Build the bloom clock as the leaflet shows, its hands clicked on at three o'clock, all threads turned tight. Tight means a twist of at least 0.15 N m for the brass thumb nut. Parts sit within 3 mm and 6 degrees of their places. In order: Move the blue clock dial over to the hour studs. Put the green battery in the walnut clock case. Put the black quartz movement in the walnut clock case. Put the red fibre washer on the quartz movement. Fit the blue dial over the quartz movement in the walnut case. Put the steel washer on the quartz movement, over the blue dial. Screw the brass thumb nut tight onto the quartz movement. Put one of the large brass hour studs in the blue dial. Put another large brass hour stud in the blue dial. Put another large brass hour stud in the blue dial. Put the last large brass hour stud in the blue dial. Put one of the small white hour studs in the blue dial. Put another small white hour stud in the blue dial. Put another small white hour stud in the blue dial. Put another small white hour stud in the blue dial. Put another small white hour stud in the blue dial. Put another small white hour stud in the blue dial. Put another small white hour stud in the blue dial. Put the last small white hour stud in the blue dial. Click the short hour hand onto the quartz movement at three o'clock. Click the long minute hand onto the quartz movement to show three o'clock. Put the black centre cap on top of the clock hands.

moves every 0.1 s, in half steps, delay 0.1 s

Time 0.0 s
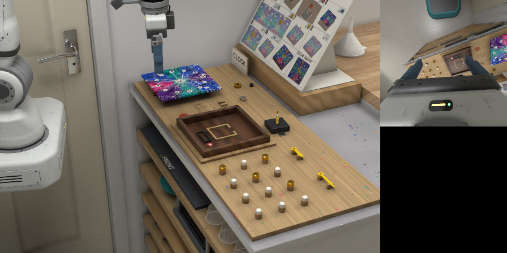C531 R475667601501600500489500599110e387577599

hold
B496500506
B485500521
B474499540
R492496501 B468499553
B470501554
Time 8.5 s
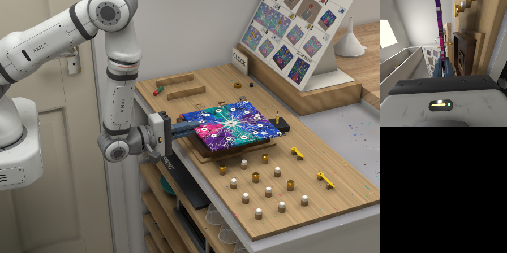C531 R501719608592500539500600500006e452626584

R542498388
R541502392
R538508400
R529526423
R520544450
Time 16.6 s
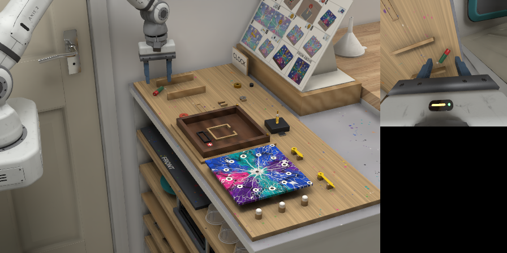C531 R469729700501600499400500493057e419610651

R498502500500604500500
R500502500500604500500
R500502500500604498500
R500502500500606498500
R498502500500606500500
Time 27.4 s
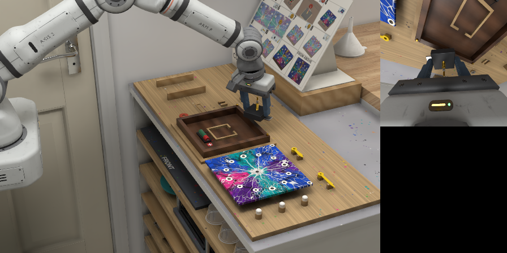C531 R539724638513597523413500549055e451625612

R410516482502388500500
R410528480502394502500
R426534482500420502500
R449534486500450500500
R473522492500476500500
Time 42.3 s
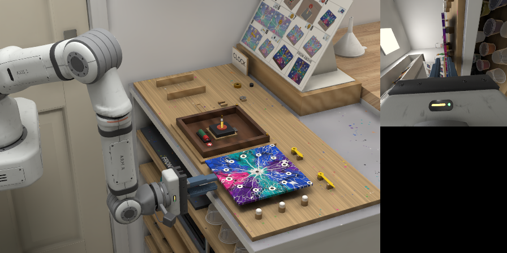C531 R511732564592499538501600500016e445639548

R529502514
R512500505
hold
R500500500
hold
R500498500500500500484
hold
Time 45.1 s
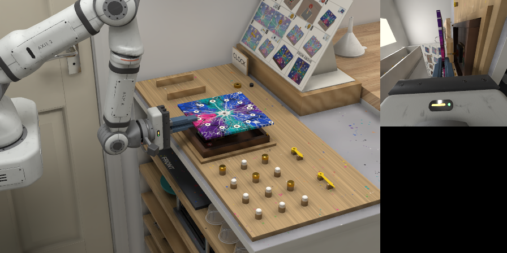C531 R498720621592500538500600500006e453627598

R495500516
R498498504
hold
hold
R500498500500500498500
hold
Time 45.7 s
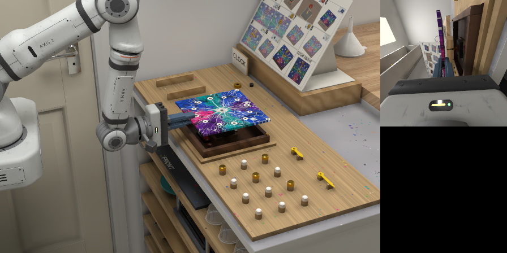C531 R497720624592500538500600500006e453627603

hold
R500500500
R500502500
R502506498500502496500
R502506498500502498500
R500508500
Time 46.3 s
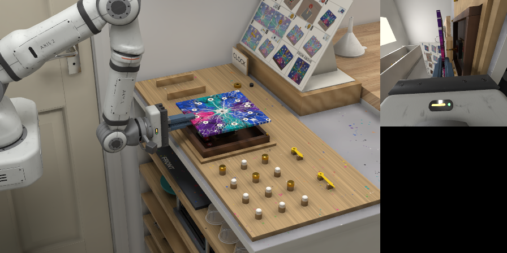C531 R497721624593499538501600500006e454629603

R498506500500500500500
R498508500500500500500
R500508500498500502500
R500508500
R500506500500500502500
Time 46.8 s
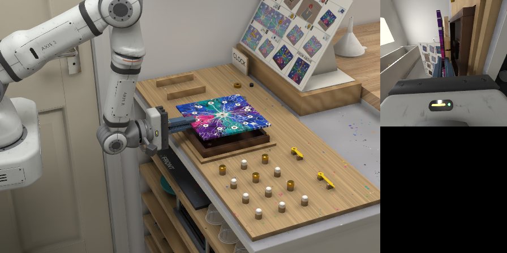C531 R497724624593502538498600499006e455630603

R500508500
R500508500500500500500
R500508498498500500500
R500508500498500502500
R500508500
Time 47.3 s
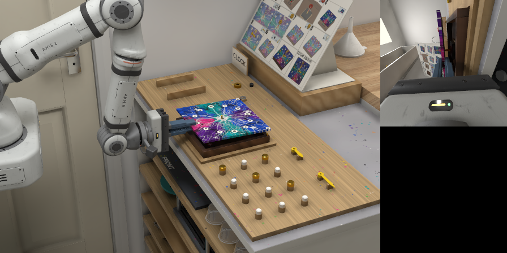C531 R497726624593504538497600498006e455631603

R500508500
R500510500500500502500
R500508500
R500508500
hold
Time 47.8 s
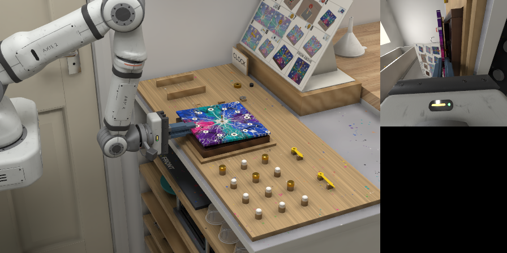C531 R497728624593505538496600498006e456633603

hold
hold
hold
R500498500
R500496500498500500500
hold
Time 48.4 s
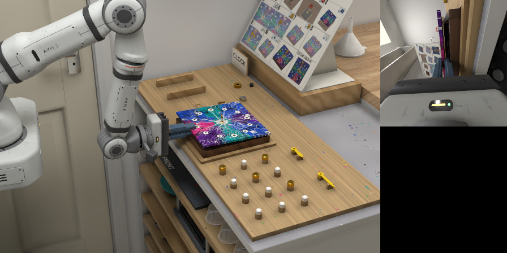C531 R497729624592505538496600498006e457634603

hold
R500500500
R500502500
hold
hold
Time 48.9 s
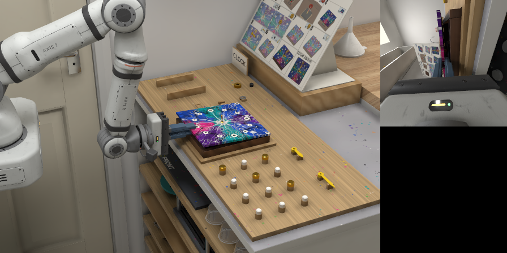C531 R497729624592506538495600497006e457633603

hold
R502496500500500500510
R502492500500500500508
hold
hold
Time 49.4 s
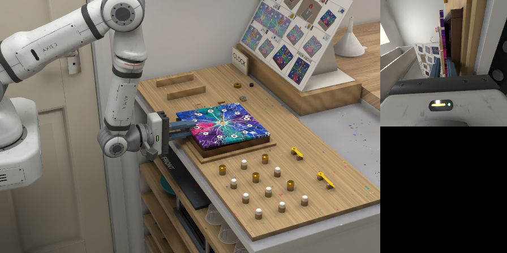C531 R497728624592506538495600497016e456633603

hold
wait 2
R492498499498500502500
R488498497497500506500
R490498497493500517500
R494498499490500525500
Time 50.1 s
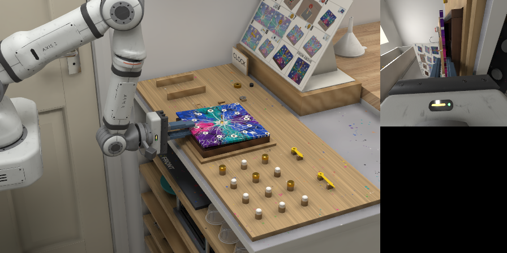C531 R496728624592508538493600496014e455631603

R496498500489500531500
R496500500487500531500
R500500500487500531500
R500502500487500531500
R500500500487500533500
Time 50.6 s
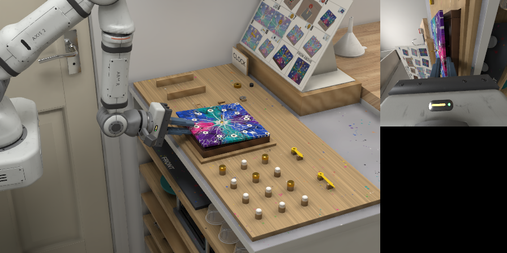C531 R495728624587534535468594486014e445615603

R500502500487500531500
R500504498488500527500
R498506498492500521500
R498506498495500512500
R496506498497500506500
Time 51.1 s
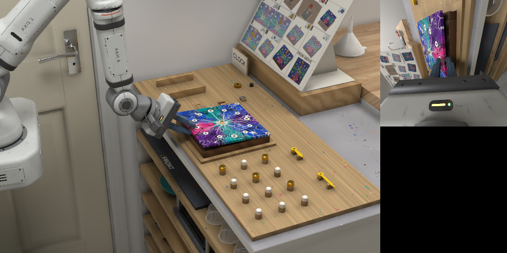C531 R495729624575558531446581477014e434603604

R498506500
R498506500
R498504498
R496502496
R492500497
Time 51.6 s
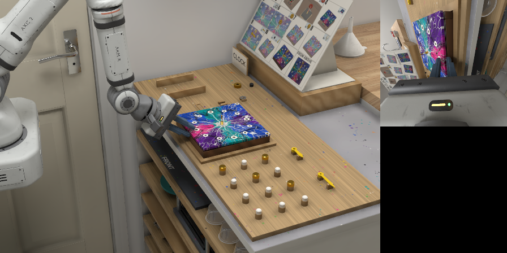C531 R495731623573561530444579476014e434603605

R486496495
R477486492
R475476492500500502500
R489474515495496506500
R506482542489494513500
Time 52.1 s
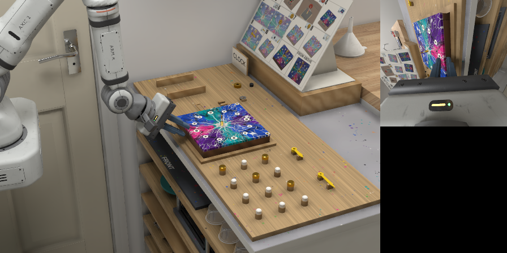C531 R491728622573561530444579476014e431601603

R520488565486494521500
R525490574484494525500
R527490582481494530500
R528494588481498534500
R528502592481500540500
